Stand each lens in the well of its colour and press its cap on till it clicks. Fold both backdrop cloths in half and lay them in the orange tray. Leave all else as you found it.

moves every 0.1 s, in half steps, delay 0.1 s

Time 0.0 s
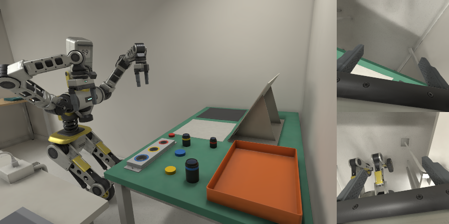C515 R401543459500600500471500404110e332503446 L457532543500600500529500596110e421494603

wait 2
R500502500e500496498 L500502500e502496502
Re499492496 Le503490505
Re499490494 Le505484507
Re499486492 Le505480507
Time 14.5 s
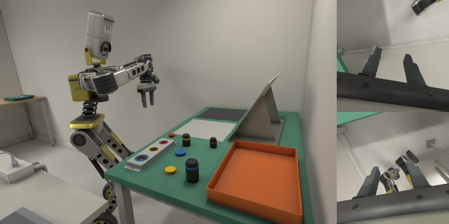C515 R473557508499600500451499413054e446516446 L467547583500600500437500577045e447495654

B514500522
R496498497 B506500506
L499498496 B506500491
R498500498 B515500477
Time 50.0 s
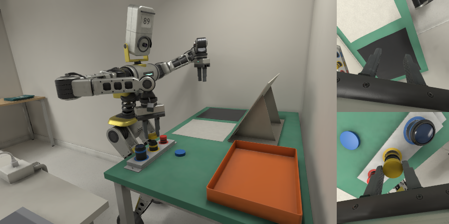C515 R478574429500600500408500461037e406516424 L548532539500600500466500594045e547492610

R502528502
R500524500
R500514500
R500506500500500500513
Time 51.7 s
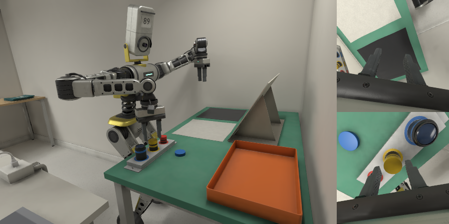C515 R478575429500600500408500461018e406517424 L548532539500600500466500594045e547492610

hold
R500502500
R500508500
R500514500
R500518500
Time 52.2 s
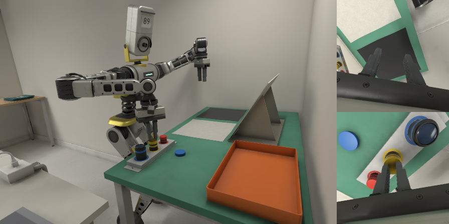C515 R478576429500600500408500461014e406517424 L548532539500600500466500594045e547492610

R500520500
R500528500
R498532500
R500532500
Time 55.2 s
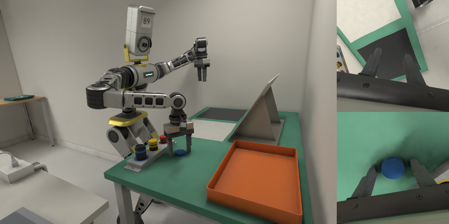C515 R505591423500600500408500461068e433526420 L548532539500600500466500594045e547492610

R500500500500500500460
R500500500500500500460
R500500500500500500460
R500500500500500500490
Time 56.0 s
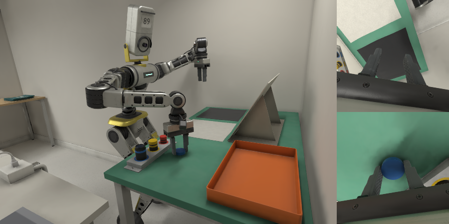C515 R505588423500600500408500461042e433525420 L548532539500600500466500594045e547492610

R471422490
R448426485
R426440480
R411458473
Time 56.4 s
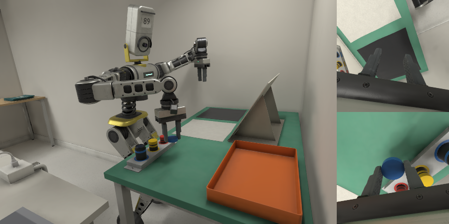C515 R494571420501600500408501461042e421519420 L548532539500600500466500594045e547492610

R403476470
R405494471
R415506474
R436508481
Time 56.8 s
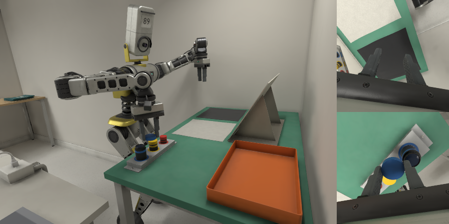C515 R473569413501600500408501461042e402515425 L548532539500600500466500594045e547492610

R458506486
R479504493
hold
hold
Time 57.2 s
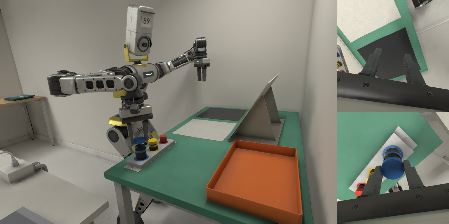C515 R467570411501600500408501461042e397514428 L548532539500600500466500594045e547492610

R502512502
R502524502
R500526502
R500522500
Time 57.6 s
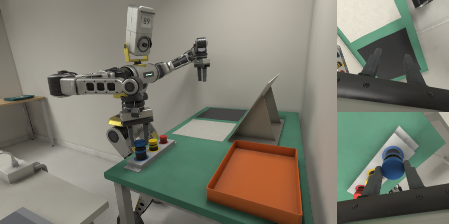C515 R468573412500600500408500461042e397514427 L548532539500600500466500594045e547492610

R500514500
R500506500500500500514
hold
hold
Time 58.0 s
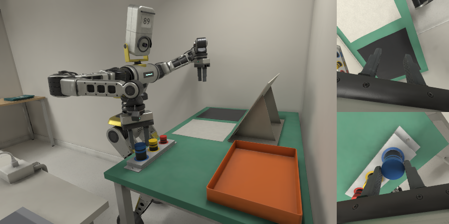C515 R468575412500600500408500461056e397514427 L548532539500600500466500594045e547492610

hold
R500496500
R500486500
R500476498
R500480500
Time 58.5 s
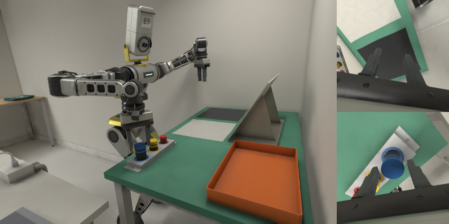C515 R468573412500600500408500461056e397514428 L548532539500600500466500594045e547492610

R500490500
hold
hold
R500500500500500500460
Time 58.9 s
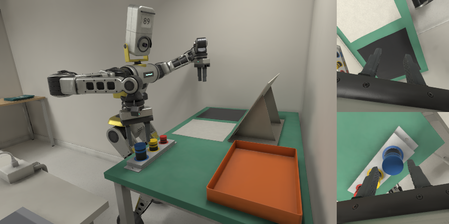C515 R468571412500600500408500461056e397514428 L548532539500600500466500594045e547492610

R500500500500500500460
R500500500500500500475
hold
R500502500
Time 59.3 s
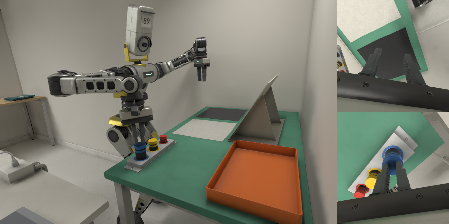C515 R468571412500600500408500461014e397514428 L548532539500600500466500594045e547492610

R500508500
R500514500
R500518500
R500520500
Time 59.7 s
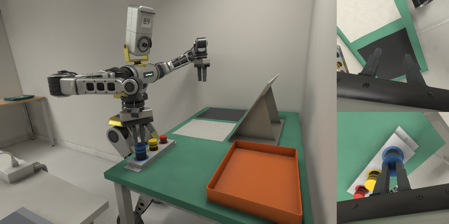C515 R468573412501600500408500461014e397514427 L548532539500600500466500594045e547492610

R500528500
R500532500
hold
hold
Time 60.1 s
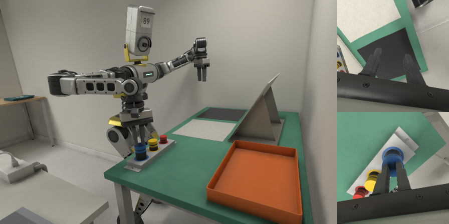C515 R468573412501600499408500461014e397514428 L548532540500600500466500594045e547492610

R500510500
R504492503 L503500494
R514488512500506500500 L508502497500498500500
R529490524500510498505 L516506500498496500500
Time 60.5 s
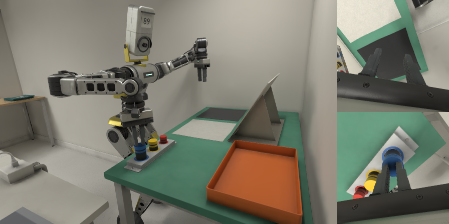C515 R468573412500600500408500461014e397514427 L548532539500600501466499594045e547492610

R547494541500516500500 L528516500500494500500
R563494553500522500509 L537522497500494500500
R574494563500526500500 L541524498500492500500
R577494567500528500504e576514474 L545524498500492500500
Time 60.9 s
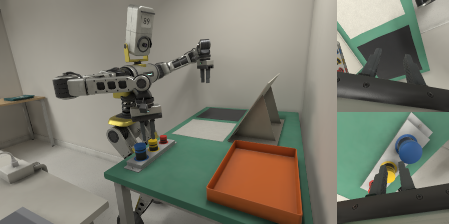C515 R477571420500600500404500472023e405516424 L554535539500600500462500593045e547494609

R577494567500528500500e582510479 L545526496500492500500
R577494567500528500504e589506484 L545526496500490500500
R577496567500528500500e594510491 L545526498500490500500
R577496567500528500504 L545526498500492498500
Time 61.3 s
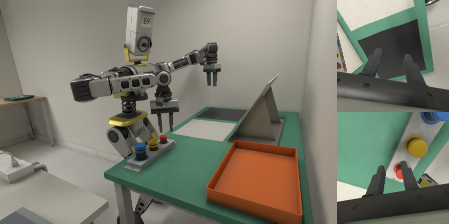C515 R496569438500600499400500496031e430519419 L565541538499600500455499589045e549498607

R577496567502528498500 L543524496500492498500
R577494567502528498500 L543524496500492500500
R577494567500528500500 L545526498498492500500
R577494567500528500504 L545526498498490500500
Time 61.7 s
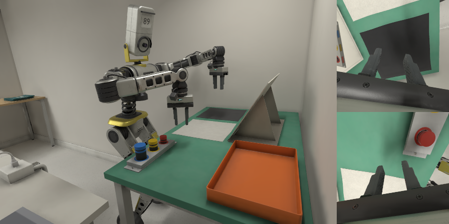C515 R511568451500600500401500515035e446521421 L574546538500600500450499587045e550500605

R575494567500528500500 L545524498500490500500
R576496565500528498500 L545524496500492498500
R578496565500528498500 L545526496500492498500
R577494567500528500503 L545524498500492500500
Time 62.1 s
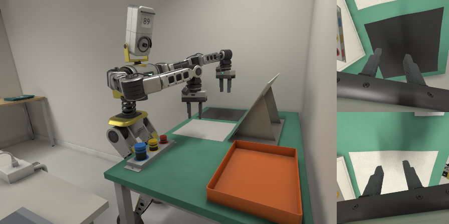C515 R530567468500600500408500538039e472522432 L585552537500600500444500583045e551503600

R577494567500528500500 L543524498500492500500
R577496567500526498500 L543526498500490500500
R577496567500526498500 L545524498500490498500
R576494565500528498500 L545524498500492498500
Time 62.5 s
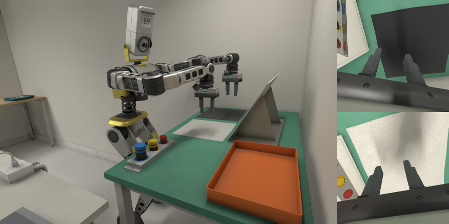C515 R548566484499600500418499557042e489520448 L595558537499600500438499578045e552507594

R572494563500526498500 L543524498498492500500
R567496558500522500503 L537522497498492500500
R550498543500518500500 L529514498
R533498527498512498500 L518510499500498498500
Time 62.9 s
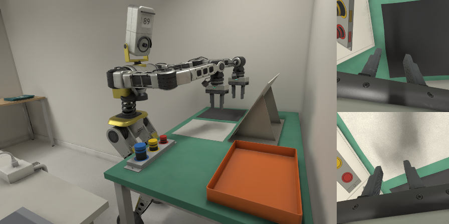C515 R563564497499600500430499571045e500518466 L604563537500600499433500574045e551510586

R517498510
L502502498500498500500
hold
hold
